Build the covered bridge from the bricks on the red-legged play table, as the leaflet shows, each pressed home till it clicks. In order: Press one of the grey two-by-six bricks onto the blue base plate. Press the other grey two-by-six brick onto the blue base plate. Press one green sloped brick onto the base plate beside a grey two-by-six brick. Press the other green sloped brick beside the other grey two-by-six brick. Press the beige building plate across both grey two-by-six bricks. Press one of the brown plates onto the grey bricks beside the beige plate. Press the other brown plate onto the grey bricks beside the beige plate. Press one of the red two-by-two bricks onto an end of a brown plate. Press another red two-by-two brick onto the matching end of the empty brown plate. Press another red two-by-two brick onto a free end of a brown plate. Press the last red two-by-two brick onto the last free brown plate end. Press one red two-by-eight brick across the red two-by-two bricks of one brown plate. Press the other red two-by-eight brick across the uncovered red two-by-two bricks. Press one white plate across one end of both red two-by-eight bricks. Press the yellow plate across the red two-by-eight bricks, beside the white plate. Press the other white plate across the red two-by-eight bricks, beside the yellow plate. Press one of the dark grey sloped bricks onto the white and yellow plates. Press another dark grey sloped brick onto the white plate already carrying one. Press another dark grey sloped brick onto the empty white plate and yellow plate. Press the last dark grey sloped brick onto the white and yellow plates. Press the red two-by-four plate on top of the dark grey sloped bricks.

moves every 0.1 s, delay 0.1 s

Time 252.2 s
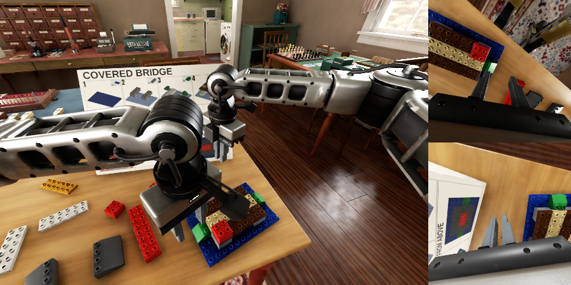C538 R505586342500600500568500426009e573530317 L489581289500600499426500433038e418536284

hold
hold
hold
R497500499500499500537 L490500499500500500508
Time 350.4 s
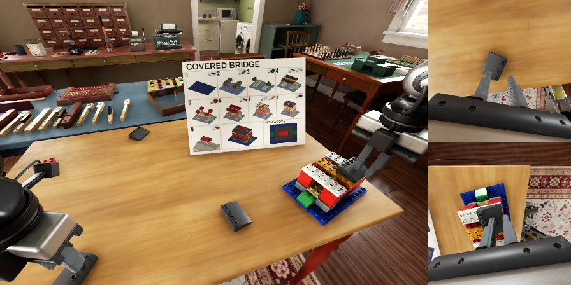C538 R589577321500600500549500413015e626532259 L438586277500600501600500490026e376540240

R476489495500514500500
R467497493500518500500 L500502500499501500500
R465502492500520500500 L500502500499501500500
R465505492499520500500 L500502500500502500500
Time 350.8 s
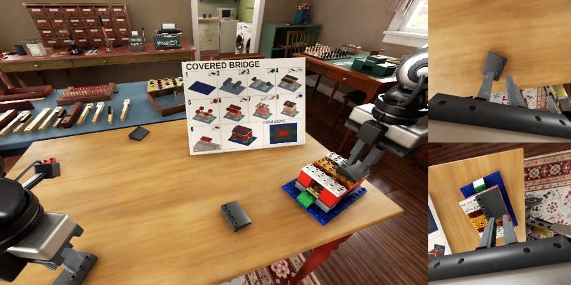C538 R578573318500600501528501404015e624531266 L438586277500600500599500489026e376540240

R464506492499520500500 L500503500
R464507492500521500500e492496522 L500504500500502500500
R465507492500521501500e489495523 L500503500500503500500
R465508493500520501500e488495525 L500503500500503500500e500499500
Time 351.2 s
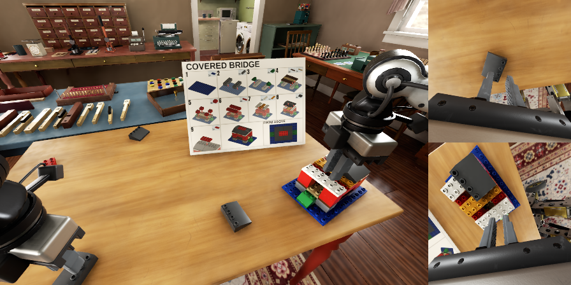C538 R564575315501600500502500400015e622531273 L438588276500600500599500487026e376541240

R465508493500520500500 L500504500500502500500e499503499
R465506493500520500500 L500503500500502500500e499504499
R465507492500520500500 L500503500500503500500e500505499
R465507492500521500500 L500503500500503500500e500503499
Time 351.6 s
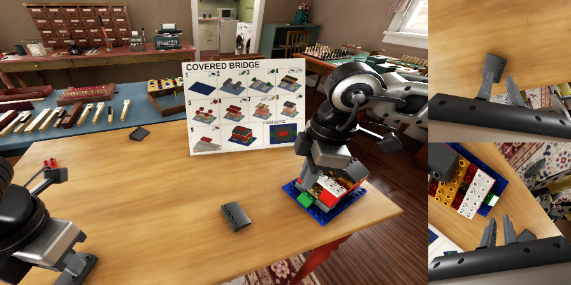C538 R549579312500600500473500404015e616530285 L438589276500600500599500483026e376542240

R465507492500521501500 L500503500500502500500e499500499
R465507492500520501500 L500503500500502500500
R465508492500520500500 L500503500
R465508493500520500500e469498527 L500502500500501500500
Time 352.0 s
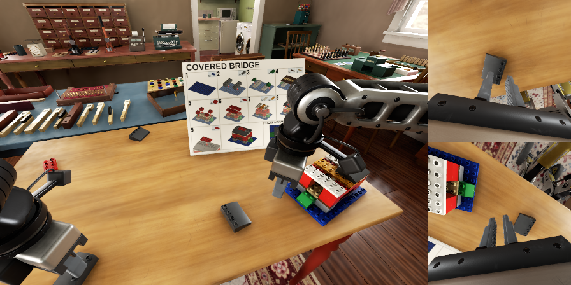C538 R534582309500600500446500416015e605529297 L438591276500600500598500479026e376542240

R465508493500520500500e468496525 L500502500500502500500
R466509493500521500500
R466512493500521500500 L500501500
R471514494500518501500
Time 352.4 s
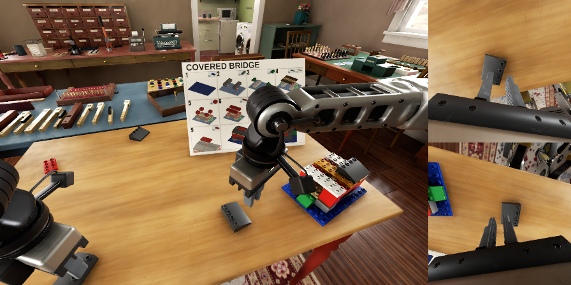C538 R518586306501600500421501438015e587529311 L438592276500600500597500477026e376543240

R481515496500514501500 L500501500
R490512498500510501500
R496507499 L500500500500501500500
R499502499500501500500
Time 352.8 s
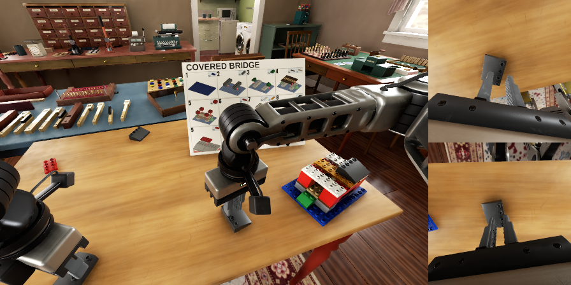C538 R510591304500600500412500453015e582531313 L438592276500600500597500477026e376543240

hold
hold
R500505501500500500511 L500506500
R499510500 L499511500
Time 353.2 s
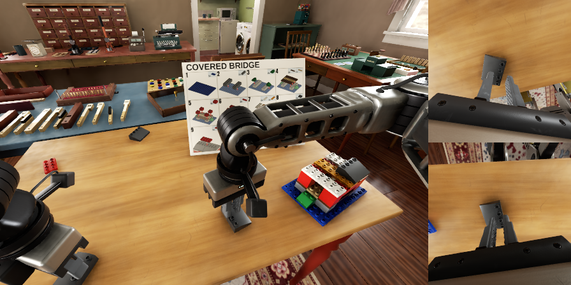C538 R510592304500600500411500454015e581532314 L438592276500600500597500476026e376543240

R499511500 L499511500
R500508500 L500508500
hold
R500501500
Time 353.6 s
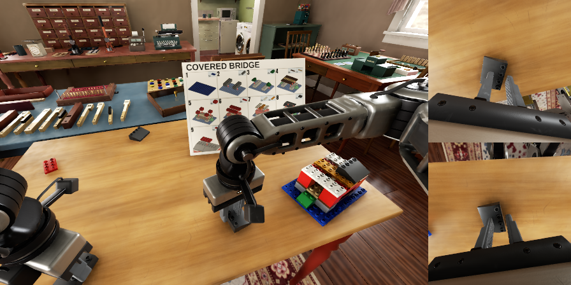C538 R510596304500600500411500454026e581534314 L438596276500600500597500476026e376545239

L500500500
hold
R500500500500499500474 L500500500500500500474
hold
R500500500500500500500
hold
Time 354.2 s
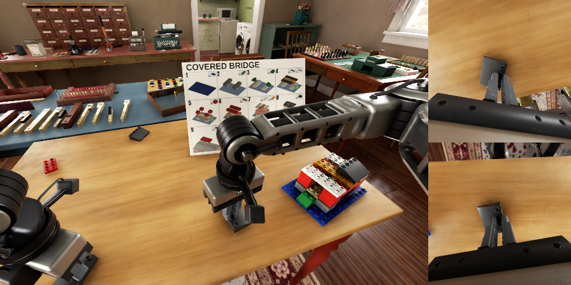C538 R510596304500600500411500454009e581534314 L438596276500600500597500476008e376545239

hold
hold
B499500497
B498500488
B496500476
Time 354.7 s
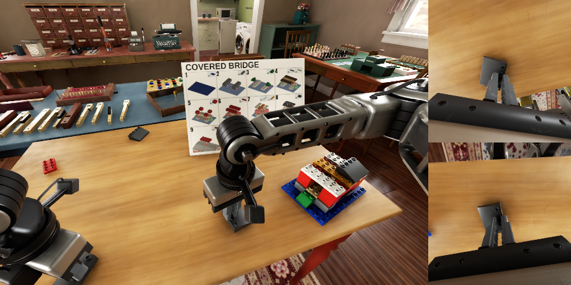C538 R510596304500600500411500454009e581534314 L438596276500600500597500476009e376545239

R501500500 B493500463
L501500500 B491500451
R501500500 B489501441
B488501434
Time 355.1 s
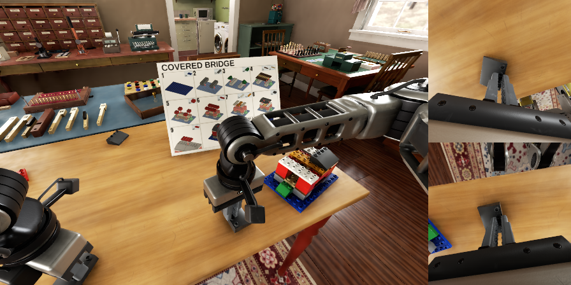C538 R510596304500600500411500454009e581534314 L438596276500600500597500476009e376545239

L500500500 B487501428
B486501424
R501500500 B486501423
L500500500 B486501424
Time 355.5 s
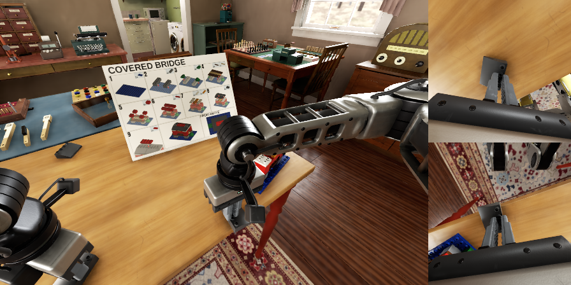C538 R510596304500600500411500454009e578534317 L438596277500600500597500476009e375545236

B487501427
B488501432
B489501440
R499500500 B491500449
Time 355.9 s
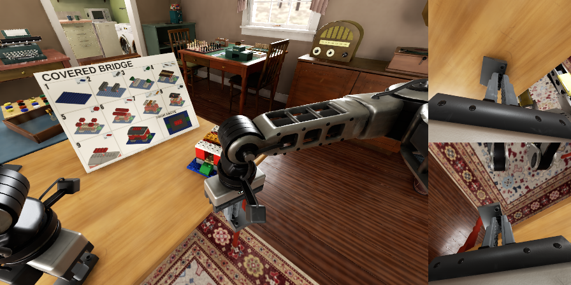C538 R510596304500600500411500454009e579534316 L438596277500600500597500476009e376545237

B493500460
B495500472
L499500499 B497500485
R499500500 B503500491
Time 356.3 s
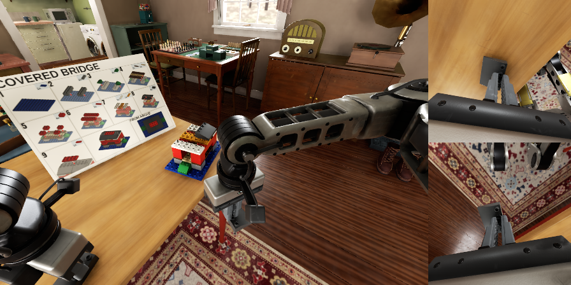C538 R510596304500600500411500454009e581534314 L438596277500600500597500476009e376545239

B516500481
B532499464
B543498450
R501501501 B545498447
